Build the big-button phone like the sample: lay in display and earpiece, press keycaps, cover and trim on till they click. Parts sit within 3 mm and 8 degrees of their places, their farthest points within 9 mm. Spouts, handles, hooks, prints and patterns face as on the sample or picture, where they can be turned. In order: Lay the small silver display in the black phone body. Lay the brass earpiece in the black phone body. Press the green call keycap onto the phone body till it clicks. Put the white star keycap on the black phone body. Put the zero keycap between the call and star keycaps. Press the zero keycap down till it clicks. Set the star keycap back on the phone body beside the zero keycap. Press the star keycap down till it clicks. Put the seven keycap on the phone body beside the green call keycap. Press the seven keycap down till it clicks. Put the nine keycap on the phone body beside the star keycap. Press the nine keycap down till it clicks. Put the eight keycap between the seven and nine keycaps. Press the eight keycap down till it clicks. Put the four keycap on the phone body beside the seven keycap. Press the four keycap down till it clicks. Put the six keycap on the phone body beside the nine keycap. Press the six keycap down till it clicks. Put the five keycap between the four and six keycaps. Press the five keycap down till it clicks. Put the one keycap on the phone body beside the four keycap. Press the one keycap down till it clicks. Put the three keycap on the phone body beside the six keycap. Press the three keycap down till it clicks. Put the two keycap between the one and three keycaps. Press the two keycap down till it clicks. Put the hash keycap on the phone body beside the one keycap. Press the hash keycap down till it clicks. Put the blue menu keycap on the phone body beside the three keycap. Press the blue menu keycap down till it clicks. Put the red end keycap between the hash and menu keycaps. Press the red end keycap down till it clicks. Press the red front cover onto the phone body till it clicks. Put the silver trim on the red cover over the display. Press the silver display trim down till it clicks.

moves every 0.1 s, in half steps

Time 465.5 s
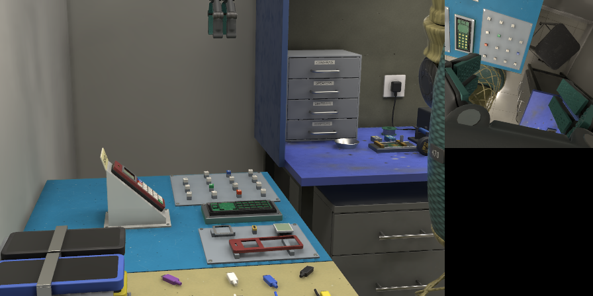C515 R499526612501600500490500599112e604427572

hold
R502504492500502500500
R505510485500506500500
R505508485500506500500
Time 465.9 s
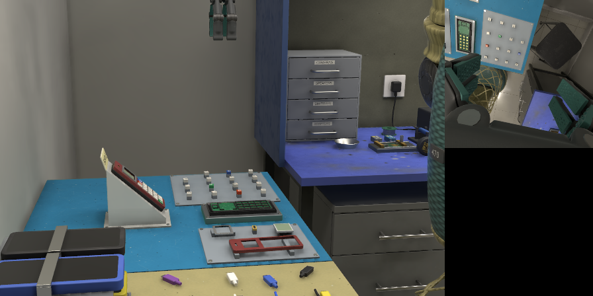C515 R500528610501600500492500600112e605428570

hold
R500500500
hold
hold
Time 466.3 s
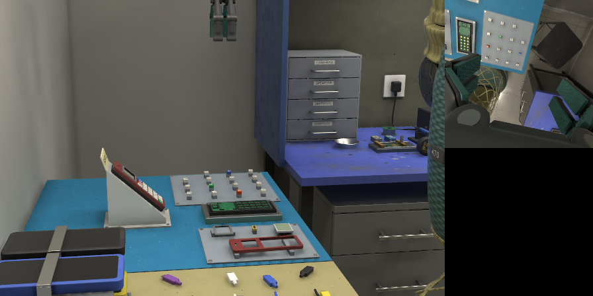C515 R500528610501600500493501600112e605428570

R501502496
R501504496500502500460
R501504496500504500460e502500502
R501502496500502500460
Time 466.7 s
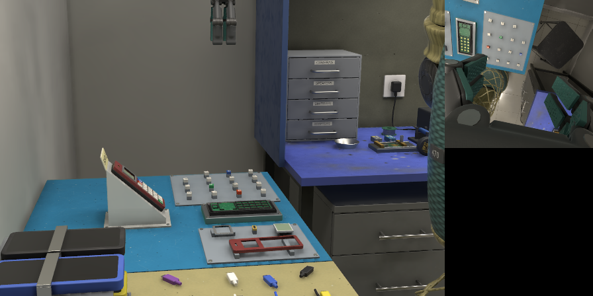C515 R500529609501600500495500600089e605428570

R502500498500500500460
R502498498500500500470
hold
R500500500
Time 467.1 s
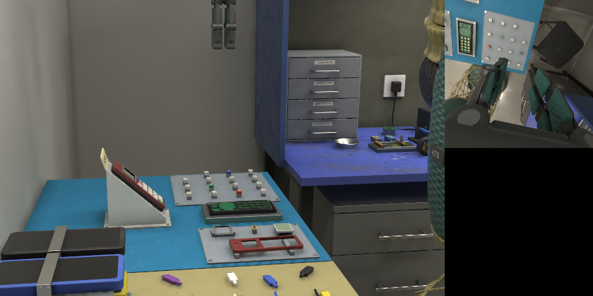C515 R500529609501600500495500600046e605428570

hold
hold
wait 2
R499506496
R497518487502502498500e490502500
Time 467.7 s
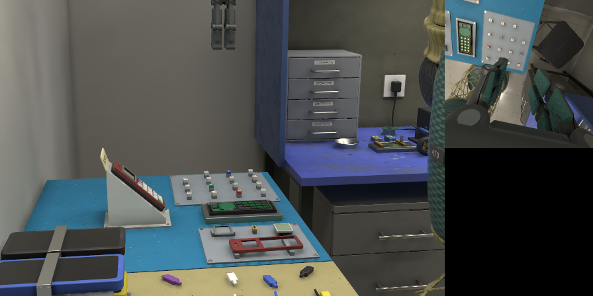C515 R500529609501600500495501600046e605428570

R493534476507502495500e484502501
R491552465509502494500e475504501
R491568455509502494500e469508502
R494582442511502494500e465510503
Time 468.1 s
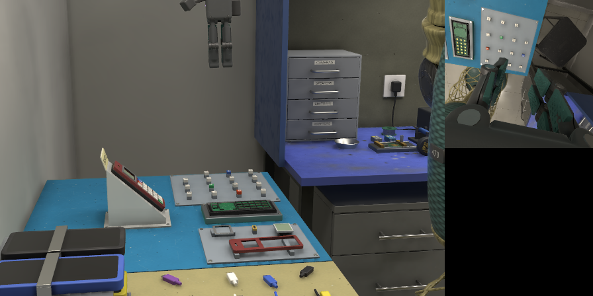C515 R498540602505600506496495600046e599429570

R496594430513500497500e458510504
R500600420511500498500e456512505
R507604409510498500500e452514506
R514604401508498502500e451516508
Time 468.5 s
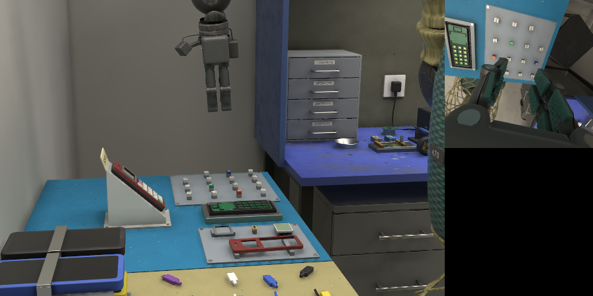C515 R498562585508599515496485599046e589432570

R523602390504496503500e449518508
R531598382499496504500e449518510
R539590379494496507500e450518512
R546582379491494506500e452518513
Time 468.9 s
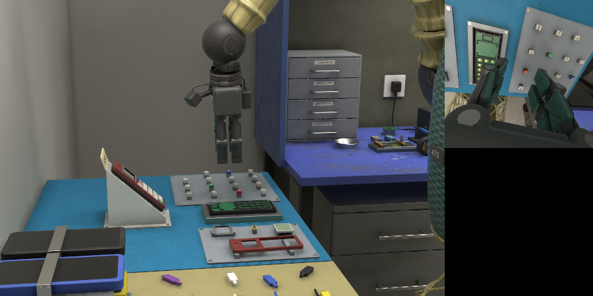C515 R504584559504598517494483598046e578437571

R553568384487494505500e456518513
R556556389485496503500e460518514
R554544399483498503500e462516515
R551534413484498501500e469514514
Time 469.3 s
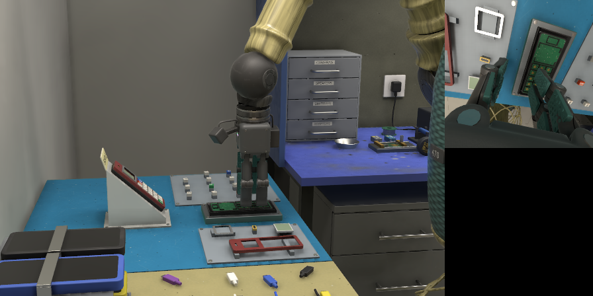C515 R515597535500600508491492599046e570441572

R545524430486498499500e473512513
R535514448488498500500e479508512
R523508468e485504511
R511504486496500499500
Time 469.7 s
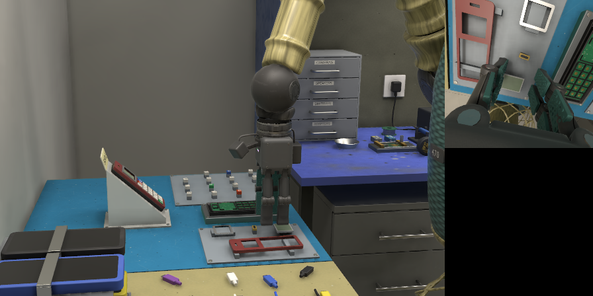C515 R523601523500600501489499599046e566443573

hold
hold
hold
R504510499
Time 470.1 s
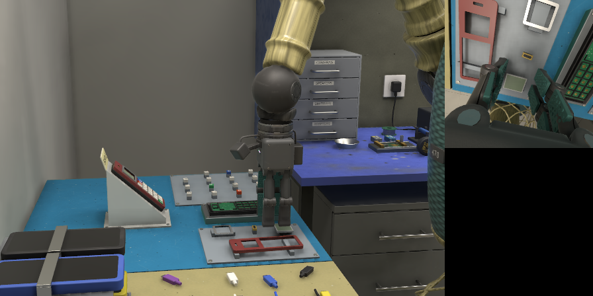C515 R523601522500600500490500599046e565443574

R507520497500498500500
R503518496
R500512498
hold
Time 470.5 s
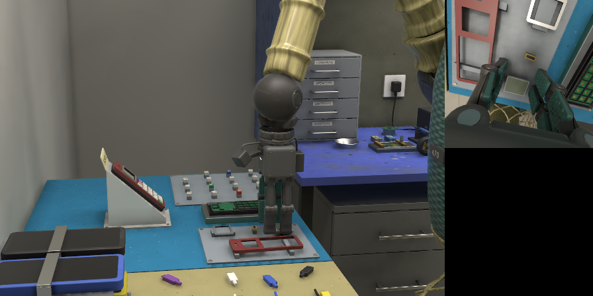C515 R524605522500600500489500599046e564445571

hold
R500500500500500500487
hold
hold
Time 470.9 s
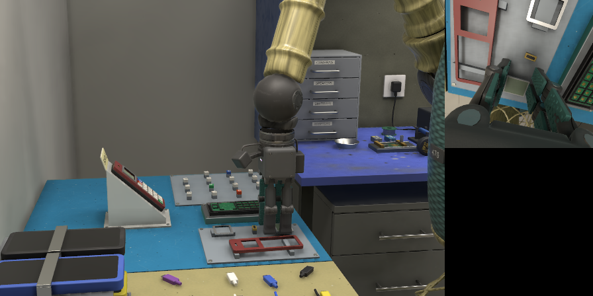C515 R524605522500600500489500599038e564445571

hold
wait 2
R500492500
R498482502
R487474514
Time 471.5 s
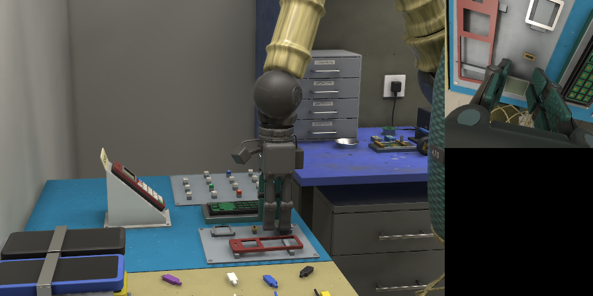C515 R523603522500600500489500599037e565444572

R469470530
R447478550
R432490563
R427498568502498500500
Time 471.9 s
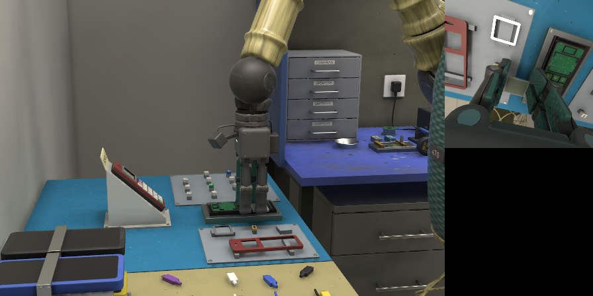C515 R511599534501600500488500599037e561443584

R429500567e466514556
R439502557e469514549
R451506547e477512534
R470508528e485510515
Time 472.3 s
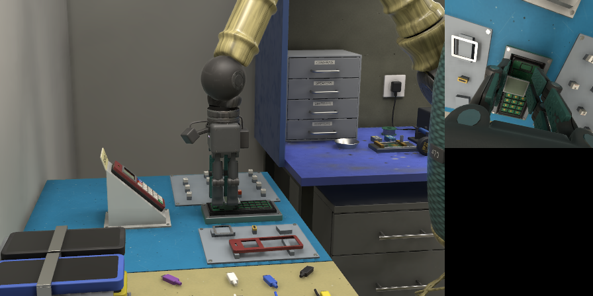C515 R499600546501600500488500599037e554447595

R485508513e491506504
R495506505e496502497
Re500500498
hold
hold
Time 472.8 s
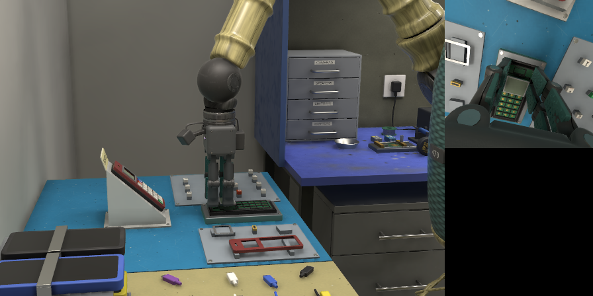C515 R498601547500600501488499599037e553448595

R500504498500498500500
R500508498
R500508500
R500506500
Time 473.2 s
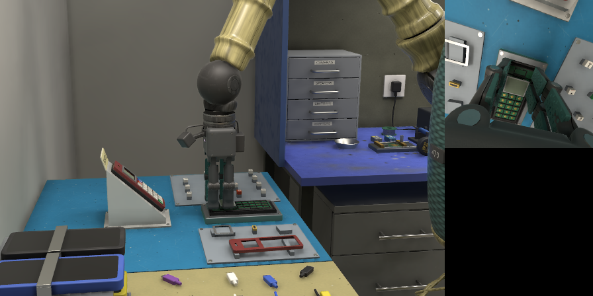C515 R498602547500600501487499599037e552448595

hold
R500502500
hold
hold
R500500498500500500510
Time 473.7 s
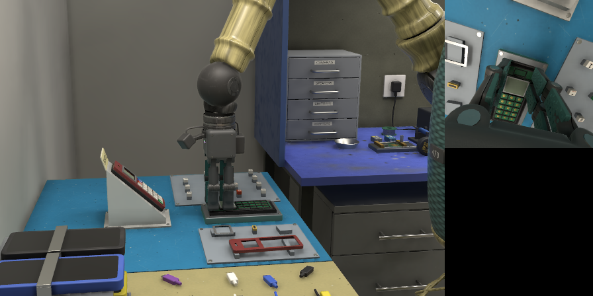C515 R498603547500600501487499599037e552449595

R500500498500500500505
hold
hold
hold
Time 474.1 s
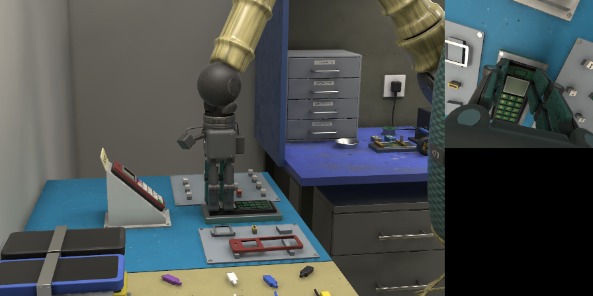C515 R498603547500600501487500599043e552449595

hold
R500490500
R502482498500498500500
R507482485500484502500
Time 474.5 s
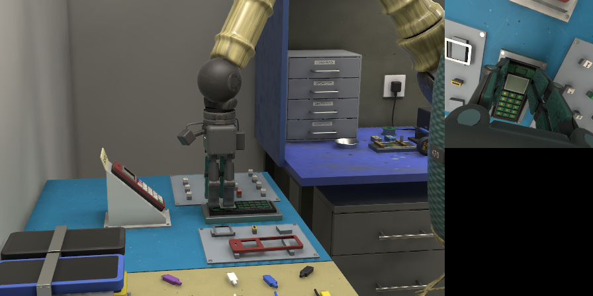C515 R498600547500600500485500599043e553448595

R515486468500468502473
R522490452500450502500
R529494439500432502500
R534498436500414502500
